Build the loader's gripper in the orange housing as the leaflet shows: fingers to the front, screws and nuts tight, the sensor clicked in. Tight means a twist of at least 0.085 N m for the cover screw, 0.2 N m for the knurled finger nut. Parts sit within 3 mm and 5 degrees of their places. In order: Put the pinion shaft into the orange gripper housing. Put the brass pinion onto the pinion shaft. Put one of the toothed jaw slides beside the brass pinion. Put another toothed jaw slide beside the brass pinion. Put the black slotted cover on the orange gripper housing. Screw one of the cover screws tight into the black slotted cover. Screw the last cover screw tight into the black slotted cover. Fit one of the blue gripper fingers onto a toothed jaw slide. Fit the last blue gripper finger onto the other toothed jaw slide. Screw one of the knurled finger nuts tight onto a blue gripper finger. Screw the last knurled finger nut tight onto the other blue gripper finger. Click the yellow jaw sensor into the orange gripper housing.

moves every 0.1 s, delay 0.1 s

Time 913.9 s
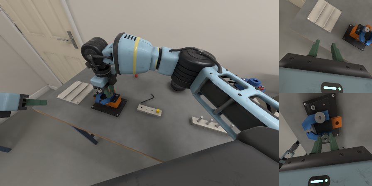C548 R466589331501600501544499590023e539540312 L401575305501581559600500499038e360534208 E486547

R500500501499552500500
R500500500500553500500
R500500500500553500500
R500500500500553500500
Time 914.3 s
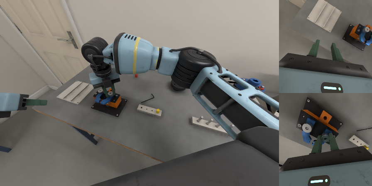C548 R466589331501600501597499524023e540540312 L401575305501581559600500499038e360534208 E486547

R500500500500553500500
R500500500500552500500
R500500500499552500500
R501500500499553500500
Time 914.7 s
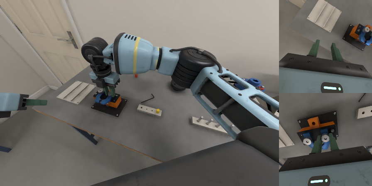C548 R466589331500600501586500449023e540540312 L401575305501581559600500499038e360534208 E486547

R501500500499553499500
R501500500500549499500
R500500500500531500500
R500500500500512500500
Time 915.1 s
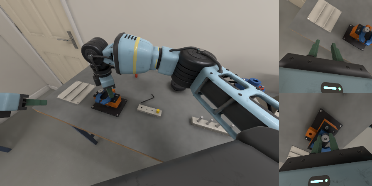C548 R466589331501600501540501408023e540540312 L401575305501581559600500499038e360534208 E486547

hold
hold
R500500500500500500510
R500500500500500500508
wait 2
